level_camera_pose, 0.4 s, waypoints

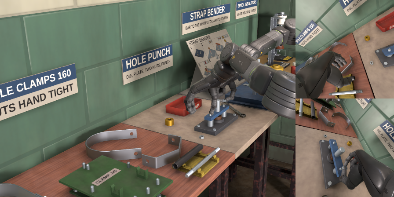R 298 528 1441, 0 100 0, -98 0 -18, 4, tips 18 34 105, 19 60 108, 7 45 63, -10 43 56, -22 42 51. L 171 452 1169, 0 100 0, 93 0 -38, 46, tips 15 -16 125, 21 -77 126, 4 -78 125, -13 -78 122, -27 -80 109. Base. Camera 606, -1 33 95, 100 4 0
R575632610500600500402500482004t500500500i500500500m500500500r500500500l500500500 L543613542500600500593500462046t500500500i500500500m500500500r500500500l500500500 B500500500

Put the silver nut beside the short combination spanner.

R580630622500600500400500503000t500506498i500491495m500499500r500499501 Lt500501500l500499500
